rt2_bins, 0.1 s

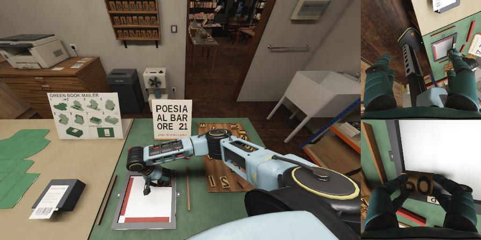R 359 -40 38, -13 -27 -95, 40 87 -30, 48, tips 19 -32 131, 19 32 131, -19 32 131, -19 -31 131. L 245 434 349, 0 -39 -92, 72 -64 27, 112, tips 19 66 131, 19 -66 131, -19 -66 131, -19 66 131. Base. Camera 127 -32 654, 65 -30 -70, -42 -91 0

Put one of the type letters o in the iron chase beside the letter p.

0 128 130 129 128 128 128 147 128 128 128 128 128 128 128 128 128 128 128 128 128 128 128 128 128 128 0 128 128 128 128 128 128 128 128 128 128 128 128 128 128 128
